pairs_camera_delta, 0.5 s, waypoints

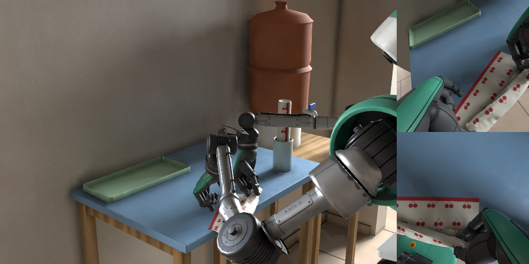R 163 184 1500, 40 82 -42, -48 58 66, 2, tips 15 33 125, 17 56 127, 6 44 66, -10 41 59, -22 41 54. L 65 205 1366, 38 88 27, 71 -9 -70, 47, tips 15 -4 124, 15 -89 125, 7 -43 74, -10 -41 66, -22 -40 59. Base. Camera 665, -1 -95 -31

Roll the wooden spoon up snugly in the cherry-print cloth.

R: position x=+0 y=+0 z=+0 grip=-2 thumb thumb_x=+1 thumb_y=+9 thumb_z=-2 index index_x=+1 index_y=-10 index_z=-4 middle middle_x=+0 middle_y=+0 middle_z=+0 ring ring_x=-1 ring_y=+0 ring_z=+0 little little_x=+0 little_y=+0 little_z=+0 | L: position x=+21 y=+26 z=-14 rotation rx=+14.2 ry=-5.1 rz=+15.0 grip=-1 thumb thumb_x=+0 thumb_y=+0 thumb_z=+0 index index_x=+0 index_y=+0 index_z=+0 middle middle_x=+0 middle_y=+0 middle_z=+0 ring ring_x=+0 ring_y=+0 ring_z=+0 little little_x=+0 little_y=+0 little_z=+0
